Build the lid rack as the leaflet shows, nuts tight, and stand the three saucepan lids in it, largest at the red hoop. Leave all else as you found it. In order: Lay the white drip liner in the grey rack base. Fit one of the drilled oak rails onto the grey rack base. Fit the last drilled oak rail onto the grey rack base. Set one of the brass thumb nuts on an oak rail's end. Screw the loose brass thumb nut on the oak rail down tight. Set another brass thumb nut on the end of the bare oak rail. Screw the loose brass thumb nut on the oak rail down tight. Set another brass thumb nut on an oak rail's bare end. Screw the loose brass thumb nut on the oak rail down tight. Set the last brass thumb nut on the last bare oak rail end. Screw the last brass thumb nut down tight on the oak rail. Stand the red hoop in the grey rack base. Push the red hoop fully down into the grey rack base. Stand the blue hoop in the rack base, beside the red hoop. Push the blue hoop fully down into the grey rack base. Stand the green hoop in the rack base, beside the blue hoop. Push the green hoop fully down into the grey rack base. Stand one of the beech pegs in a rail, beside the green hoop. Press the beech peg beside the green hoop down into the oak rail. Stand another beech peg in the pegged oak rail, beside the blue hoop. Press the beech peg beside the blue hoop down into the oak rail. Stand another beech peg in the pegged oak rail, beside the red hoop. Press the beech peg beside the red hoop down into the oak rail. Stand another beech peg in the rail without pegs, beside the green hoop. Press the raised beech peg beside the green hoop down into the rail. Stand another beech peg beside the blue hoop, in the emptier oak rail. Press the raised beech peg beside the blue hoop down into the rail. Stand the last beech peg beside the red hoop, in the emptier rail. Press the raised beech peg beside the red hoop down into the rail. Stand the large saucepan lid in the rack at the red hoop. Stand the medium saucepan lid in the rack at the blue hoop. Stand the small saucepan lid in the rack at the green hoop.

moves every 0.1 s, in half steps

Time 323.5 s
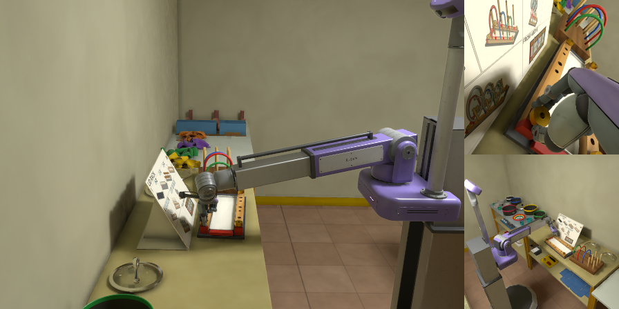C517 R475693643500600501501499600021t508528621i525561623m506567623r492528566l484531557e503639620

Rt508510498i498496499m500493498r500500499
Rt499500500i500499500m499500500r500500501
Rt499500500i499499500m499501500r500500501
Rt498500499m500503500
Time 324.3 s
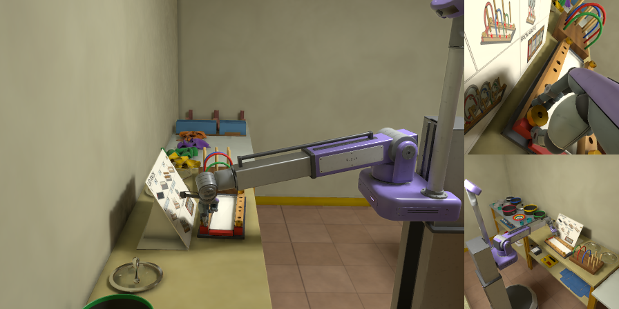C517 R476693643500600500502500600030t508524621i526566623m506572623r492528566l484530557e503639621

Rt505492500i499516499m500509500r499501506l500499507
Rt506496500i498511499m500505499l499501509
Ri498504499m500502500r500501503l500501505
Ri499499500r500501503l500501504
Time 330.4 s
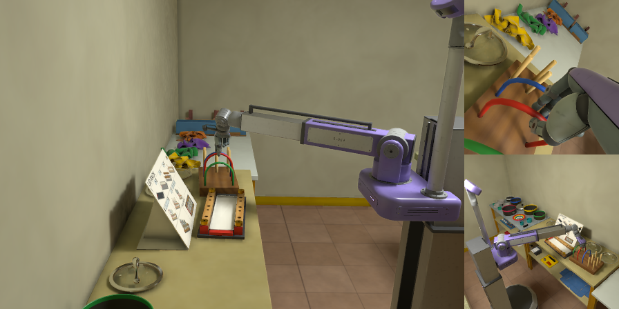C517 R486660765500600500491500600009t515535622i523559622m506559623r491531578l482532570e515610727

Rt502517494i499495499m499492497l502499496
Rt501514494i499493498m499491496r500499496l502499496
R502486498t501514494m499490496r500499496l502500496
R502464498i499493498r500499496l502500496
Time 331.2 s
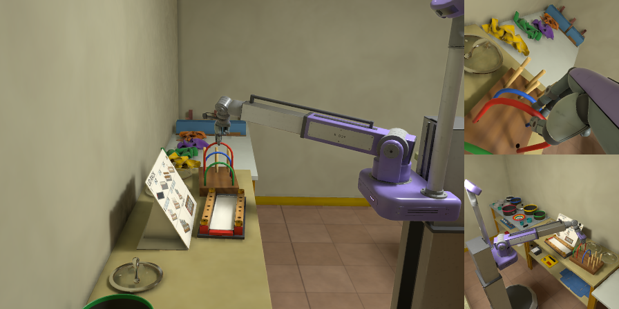C517 R486644764500600500491500600006t515537622i523558622m506557623r492529570l484530560e515598726

R503382464
R505374454r500499496l500501498
R507398433500502500500
R507436403500504500500
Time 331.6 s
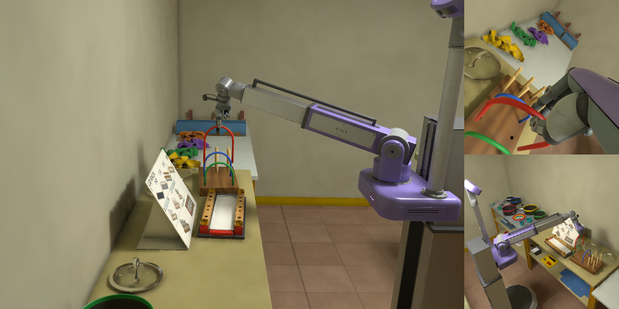C517 R486623756500600500492500600006t515537622i523558622m506557623r492528567l483531558e515579719

R507478377500504500500r500500497l500500499
R508508367500504500500
R508524365500504500500
R508530367498504500500
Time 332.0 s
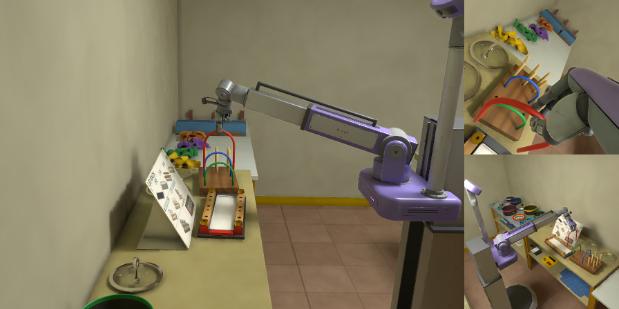C517 R488623727500600501495499600006t515537622i523558622m506557623r492528565l483531556e517579696

R508532367498504500500
R508532369498504500500
R506532367
R506532369498504498500
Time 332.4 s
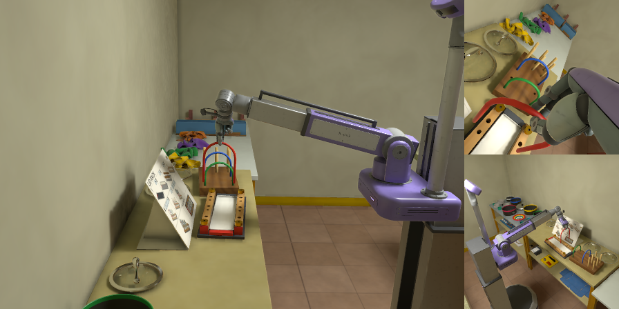C517 R489630701499600501497499600006t515537622i523558622m506557623r492528565l483531556e518584674

R508532369498504498500
R508530369498504500500
R508530369498504500500
R506530369
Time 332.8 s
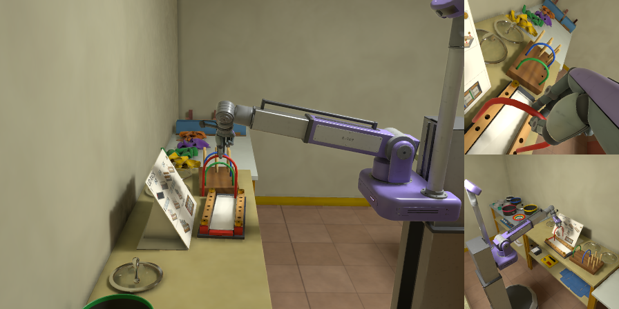C517 R490636675500600501500499600006t515537622i523558622m506557623r492528565l483531556e519590651

R507532373498504498500
R507532379
R507536401498504500500
R504542440
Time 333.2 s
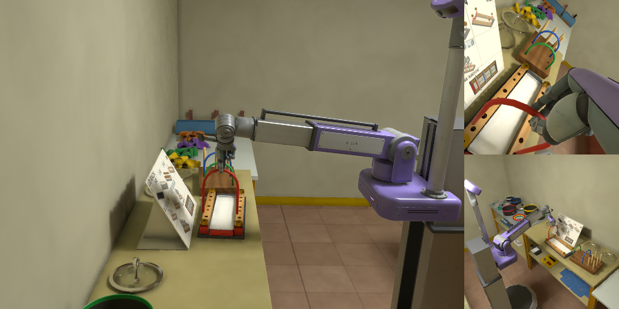C517 R491643653500600500502500600006t515537622i524558622m506557623r492528565l483531556e519596631

R502536474
hold
R502504502
hold
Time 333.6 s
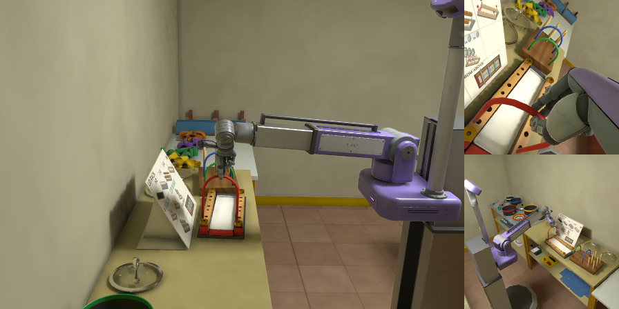C517 R491647651500600500503500600006t515537622i524558622m506557623r492528565l483531556e519600628

Rt500514495r500501498
hold
hold
R502496504
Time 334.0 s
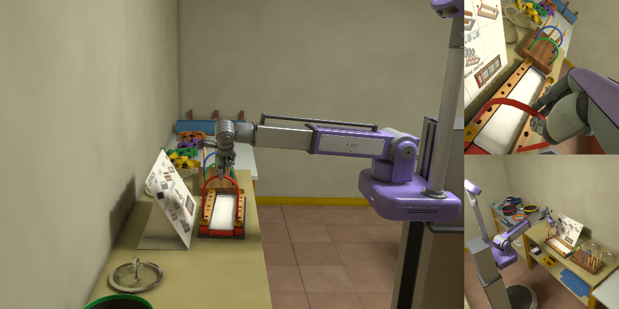C517 R491647651500600500503500600006t515537622i523558622m506557623r492528564l483531556e519600628

hold
hold
R502498504
hold
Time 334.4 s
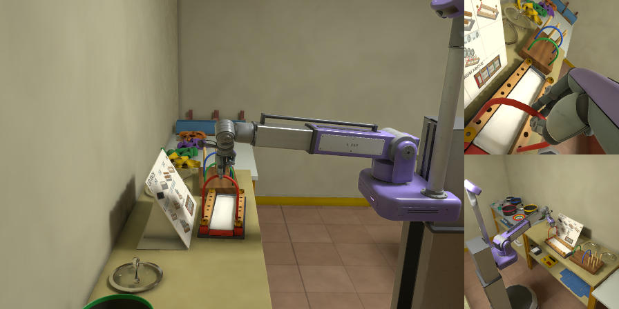C517 R491647651500600500503500600006t515537622i523558622m506557623r492528564l483531556e519600628

hold
R508502501506498500500
R514508499510496497500
R512510499
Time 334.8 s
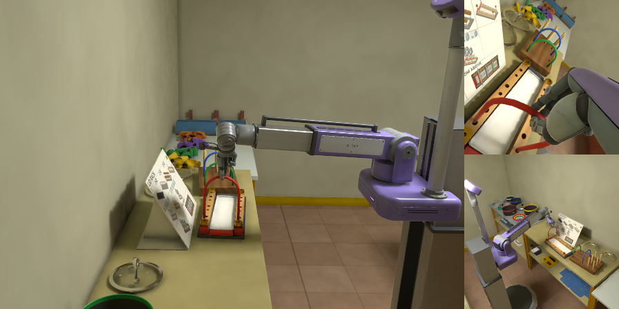C517 R493649651501600504501496600006t515537622i523558622m506557623r492528564l483531556e520601627

R506506502502498500500
R502504504
R502504504
hold
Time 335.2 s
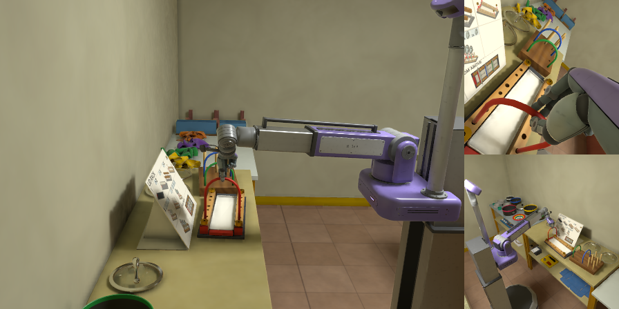C517 R493650651501600504500496600006t515537622i523558622m506557623r492528564l483531556e521603627

R504502504
R504504504
R504504504
R502504502
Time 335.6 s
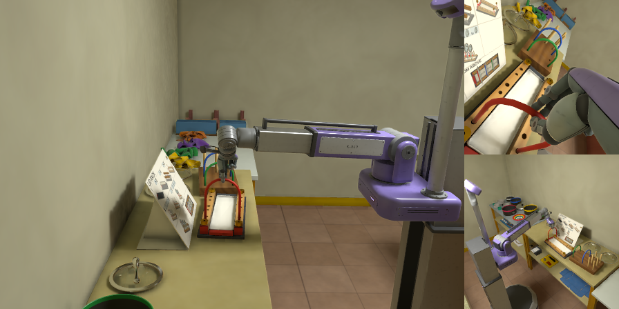C517 R493651651501600504500496600006t515537622i523558622m506557623r492528564l483531556e521604627

R502504502
R502504502
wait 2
Rt500510497i499495499m500493497
Rt500503499i500498500m500497499r500500499
Rt500499500i500501500m500501500r500500501
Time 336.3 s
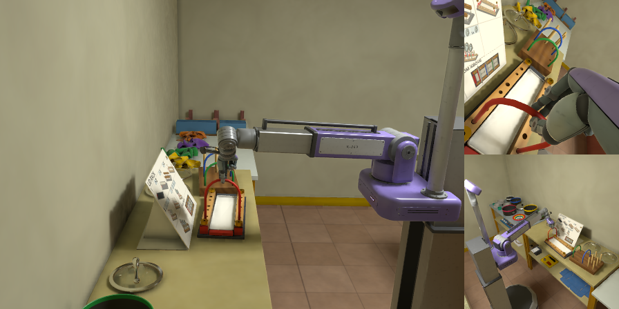C517 R493652651501600504500496600007t515536622i524558622m506558623r493528564l483531556e521604627

Rr499500500
R502500502i500501500m500501500r500500499
Rt500500499i500501500m500501500r500500499
Rt500497500i500504500m500503500
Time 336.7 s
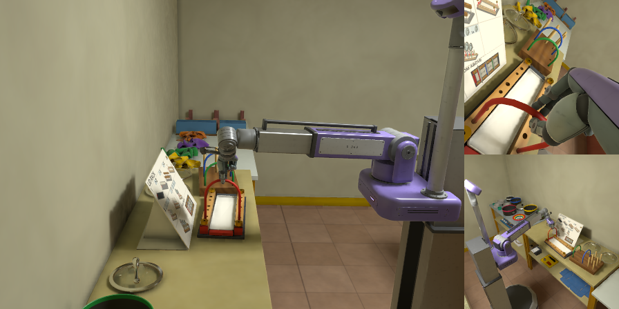C517 R493652651501600504500496600010t515535622i524560622m506559623r493528564l483531556e521605627

Ri500503500
Rt500497500m500503500r500500502l500500502
Rt500499500i500501500m500502500r500500503l500500505
R502494502r499501509l500501510
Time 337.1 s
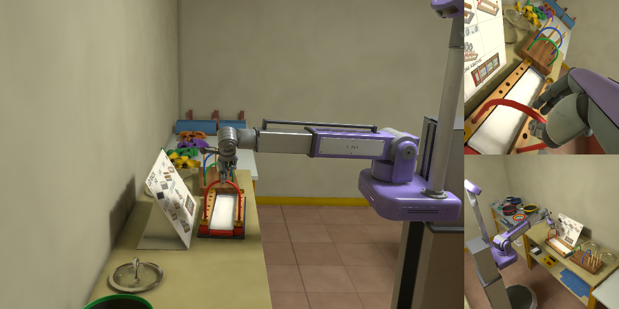C517 R493652651501600504500496600016t515532622i524563622m506563623r493528567l483530559e521605627

R500476500496500500500r499501507l500501506
R500460500492500501500
R500466502r500501503l500500505
R502484502r500501503l500500505
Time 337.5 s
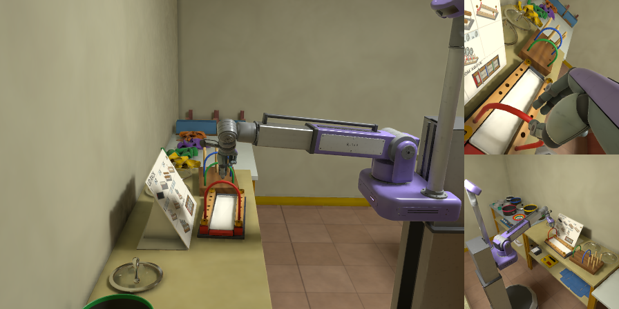C517 R493646651500600501501499600016t515532622i524563622m506563623r492530574l482531566e521599628

Rr500501503
Rr499501502
Rr499501502l500501502
hold
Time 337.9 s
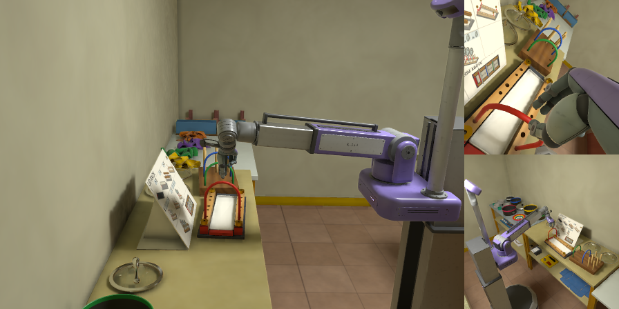C517 R493646651501600501500499600016t515532622i524563622m506563623r491531577l482531569e521599628

Rt500502500i500502501m500497500l500501502
Rt500505500i500498500m500494500
Rt500505500i500497500
Rt500505500i500495499m500494499
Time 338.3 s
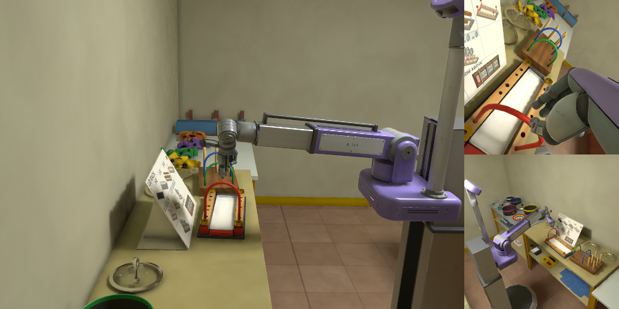C517 R493646651501600501500499600008t515536622i524561623m506558623r491531579l482532570e521599628

Rt500504500m500494500
Rt500504500m500494500
Rt500504500
Rt500504500
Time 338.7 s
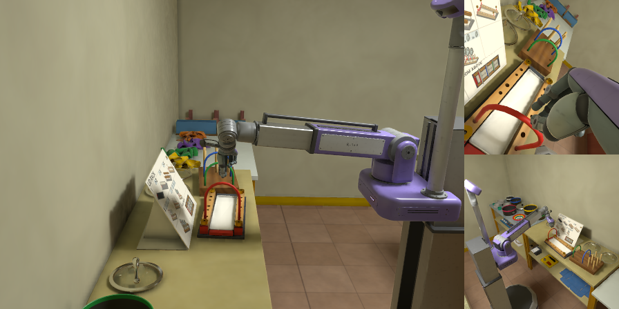C517 R493646651501600501500499600000t515541622i524559622m506552623r491531579l482532570e521599628

Rt500504500
R502508502
R502518502
R502526502t500504498i500503501m500497499
